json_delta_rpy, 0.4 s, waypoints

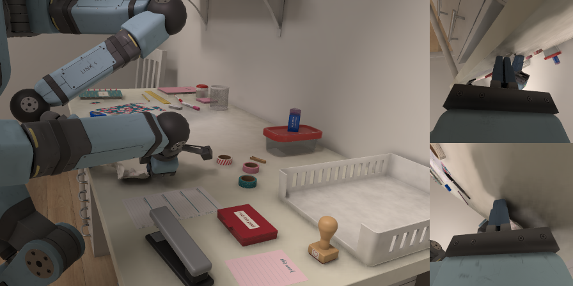R 524 197 15, -48 50 -72, 49 -53 -69, 0. L 399 125 33, 64 29 -71, 16 85 50, 1. Camera 905 -485 341, -31 90 -32, 94 34 6

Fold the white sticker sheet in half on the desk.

{"right": {"position": {"x": -0.1, "y": -0.1, "z": -7.8}, "rotation": {"roll": -0.2, "pitch": -0.5, "yaw": 0.0}}, "left": {"position": {"x": -3.4, "y": -4.0, "z": -7.9}, "rotation": {"roll": 1.7, "pitch": -1.1, "yaw": 0.0}, "grip": 0.00}}
